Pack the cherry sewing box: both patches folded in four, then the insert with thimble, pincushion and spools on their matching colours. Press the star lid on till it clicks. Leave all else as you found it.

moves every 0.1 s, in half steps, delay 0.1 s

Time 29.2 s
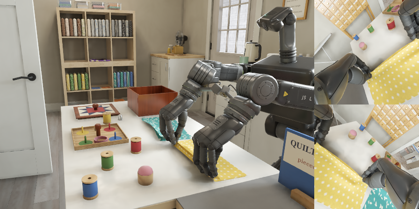C515 R517577430500600501410501456000t515542624i523552626m503548625r488547622l472549610e560534518 L535577387500600500596500528000t517461625i522448626m508451625r488453622l472451610e634542409

hold
hold
L501498503
L501498503
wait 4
R501494503t505532483i496480491m502494496r499504500l499503500 L501496503t502467482i497520490m497507495r499496500l499497500
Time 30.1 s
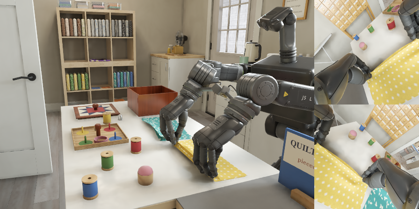C515 R517577430500600501410500456000t515542624i523552626m503548625r488547622l472549610e560534518 L534577387500600500596500528000t517461625i522448626m508451625r488453622l472451610e634542409

R501492503t502509495i498499498m501509500r499514501l497513501 L499494502t499490494i499499499m497492499r499486502l497487501
R501492503t500481500i499519500m500521500r499522501l499524501 L499492502t498516500i499481500m499475502r499475501l498478501
R499488504497500501500t500473501i499522500m500525501r500523500l500523500 L499492502t498525501i499477499m499479501r499474500l501477500
R499468504t500472501i499519499m501519500r501514499 L501492503t499526502i499479499m499485500r501484499l502485499e492490504
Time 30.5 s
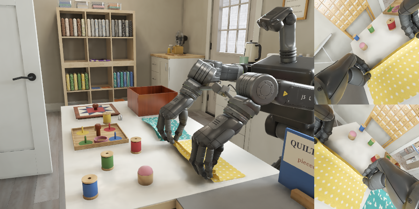C515 R517576430500600500410500456012t515535624i522561626m503563625r487564623l470567611e561534518 L534577386500600500596500528014t516465623i521438626m505435626r487434623l470434611e633542409

R501448510t500487500i499511499m501510500r501510499l502508499 L501486503t499513500i500490499m499491499r501492499l502491499
R506438535l502505499e482462531 L502466501t500503500l501495499
R508444568 L506450506500502500500
R508456597500498500500t500501500 L515442524500510500500
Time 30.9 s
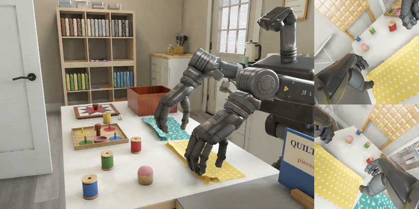C515 R518565437499600500410499456047t515515624i521577625m504577625r488577622l473579609e555526526 L534571386500600500596500527046t515484625i521423625m504423625r487422622l472421609e633538410

R510468608 L530448542500520500500
R512472611501498498500 L540462548500526500500
R512472611501498498500e462486607 L544474553500530500500
R512474611e472484606 L546482557500532500500
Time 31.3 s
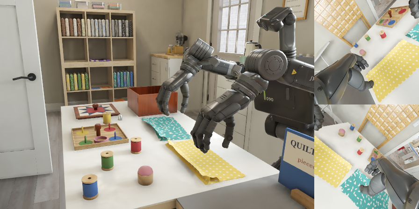C515 R520559459499600499411499455046t515516624i521578625m504577625r488578622l473580609e544523550 L541563396500600500600500510046t515484625i521423625m504422625r487422622l472420609e640536406

R511476610501498498500e481488605 L544482556500530500500
R511476610 L544482556501530498500
R509474612501498498500 L543482558501532498500
R512476611501498498500 L543484558501532498500
